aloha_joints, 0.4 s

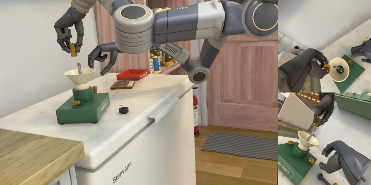R joints 34 38 -52 105 22 -56 16, 595 -83 994, 49 24 -84, 79 27 55, 27, tips 15 26 124, 23 68 125, 6 67 125, -10 40 66, -22 39 59. L joints 14 91 -61 67 57 -87 33, 630 40 1093, 0 1 -100, -98 22 0, 12, tips 16 -33 124, 24 -59 125, 6 -61 125, -10 -40 58, -21 -40 52. Torso joints 544. Base. Camera 240 1001 1208, 18 -95 -27, -98 -16 -8
[0.241, 1.592, -1.063, 1.174, 0.992, -1.515, 0.583, 0.12, 0.016, -0.033, 0.124, 0.024, -0.059, 0.125, 0.006, -0.061, 0.125, -0.010, -0.040, 0.058, -0.021, -0.040, 0.052, 0.589, 0.663, -0.912, 1.840, 0.382, -0.976, 0.278, 0.28, 0.015, 0.026, 0.124, 0.023, 0.068, 0.125, 0.006, 0.067, 0.125, -0.010, 0.040, 0.066, -0.022, 0.039, 0.059, 0.544, 0.000, 0.000, 0.000]

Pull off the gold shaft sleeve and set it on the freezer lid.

[0.393, 1.473, -1.088, 1.180, 0.981, -1.383, 0.458, 0.00, 0.016, -0.040, 0.122, 0.023, -0.057, 0.124, 0.006, -0.057, 0.123, -0.011, -0.042, 0.056, -0.021, -0.041, 0.051, 0.632, 0.511, -0.979, 1.962, 0.358, -0.701, 0.163, 0.28, 0.015, 0.026, 0.124, 0.023, 0.068, 0.125, 0.006, 0.067, 0.125, -0.010, 0.040, 0.066, -0.022, 0.039, 0.059, 0.542, 0.000, 0.000, 0.000]
